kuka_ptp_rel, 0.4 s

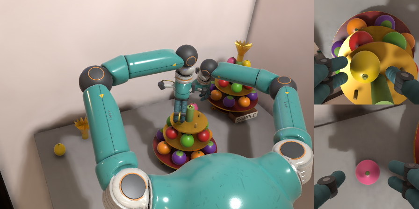R joints 112 58 -85 75 -98 66 -42, 705 -214 87, 39 -1 -92, -3 -100 0, 55, tips 0 -37 146, 12 36 147, -12 36 147. L joints 137 41 -79 94 -66 91 62, 439 -31 236, 0 0 -100, 93 -37 0, 48, tips 0 33 145, 12 -32 146, -12 -32 146. Torso joints 387. Base. Camera -392 331 967, 75 -25 -61, -27 -96 6

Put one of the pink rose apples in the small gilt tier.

R: PTP_REL {A1 0.01, A2 -0.13, A3 -0.01, A4 -0.17, A5 0.01, A6 0.03, A7 -0.05}
R: GRIP(55.6)
L: PTP_REL {A1 -0.15, A2 3.42, A3 1.06, A4 -2.12, A5 0.32, A6 3.10, A7 -5.61}
L: GRIP(55.3)
L: SET_thumb({thumb_x 0.0, thumb_y 2.5, thumb_z 0.0})
L: SET_index({index_x 0.0, index_y -4.3, index_z 0.0})
L: SET_middle({middle_x 0.0, middle_y -4.3, middle_z 0.0})
